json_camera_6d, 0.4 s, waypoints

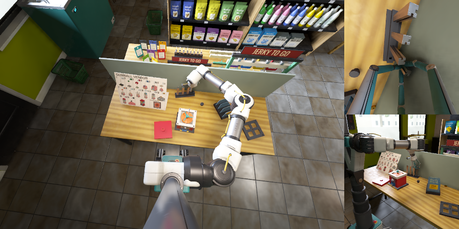R 180 -260 1184, 10 -2 99, 22 -97 -4, 8, tips 0 -3 198, 13 6 199, -13 6 199. Base. Camera 1127, 0 -36 -93
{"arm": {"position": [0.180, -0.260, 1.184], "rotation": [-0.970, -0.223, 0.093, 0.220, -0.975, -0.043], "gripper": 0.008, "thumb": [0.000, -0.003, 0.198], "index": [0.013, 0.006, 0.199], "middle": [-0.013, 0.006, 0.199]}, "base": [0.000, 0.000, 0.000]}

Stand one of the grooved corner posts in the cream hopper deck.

{"arm": {"position": [0.180, -0.263, 1.167], "rotation": [-0.970, -0.223, 0.093, 0.220, -0.974, -0.043], "gripper": 0.000, "thumb": [0.000, 0.004, 0.196], "index": [-0.001, -0.001, 0.194], "middle": [0.001, 0.001, 0.194]}, "base": [0.000, 0.000, 0.000]}
